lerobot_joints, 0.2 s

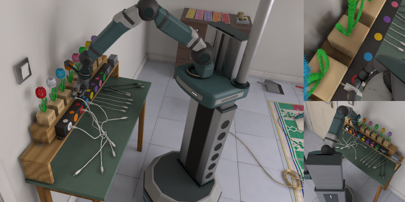R joints 24 48 89 31 120, 638 -229 244, 63 29 -72, -53 -52 -67, 1, tips 18 34 106, 19 55 108, 7 45 63. Torso joints 730. Base. Camera 877 855 1040, -44 -68 -59, -86 50 7
{"j1.pos": 23.6, "j2.pos": 47.9, "j3.pos": 89.5, "j4.pos": 30.9, "j5.pos": 120.2, "grip.pos": 1, "thumb_x.pos": 17.7, "thumb_y.pos": 34.4, "thumb_z.pos": 106.3, "index_x.pos": 18.7, "index_y.pos": 54.8, "index_z.pos": 108.0, "middle_x.pos": 6.8, "middle_y.pos": 45.1, "middle_z.pos": 62.9, "t1.pos": 730.2, "forward.pos": 0.0, "left.pos": 0.0, "turn_left.pos": 0.0}

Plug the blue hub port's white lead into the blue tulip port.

{"j1.pos": 23.6, "j2.pos": 47.7, "j3.pos": 90.3, "j4.pos": 29.5, "j5.pos": 121.0, "grip.pos": 0, "thumb_x.pos": 18.6, "thumb_y.pos": 41.7, "thumb_z.pos": 103.0, "index_x.pos": 20.2, "index_y.pos": 45.2, "index_z.pos": 102.3, "middle_x.pos": 6.8, "middle_y.pos": 45.2, "middle_z.pos": 63.3, "t1.pos": 730.3, "forward.pos": 0.1, "left.pos": 0.0, "turn_left.pos": 0.0}
